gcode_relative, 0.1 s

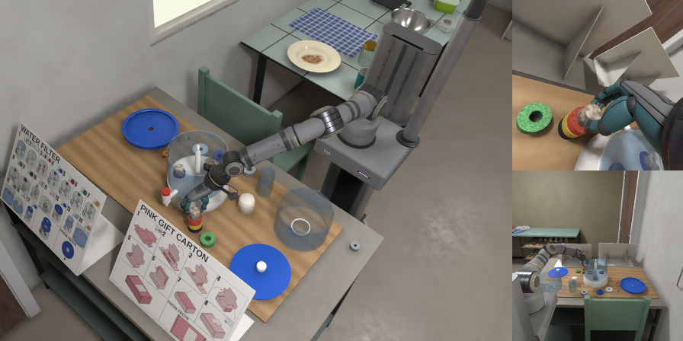R 672 -234 101, 10 1 -100, 81 -58 7, 27, tips 13 19 104, 20 59 105, 5 59 105. Base. Camera 1317 350 1317, -57 -34 -75, -61 78 11

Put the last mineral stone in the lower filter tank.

G91 G1 X-0.6 Y-0.3 Z10.2 A0.0 B0.0 C0.0 S12.2
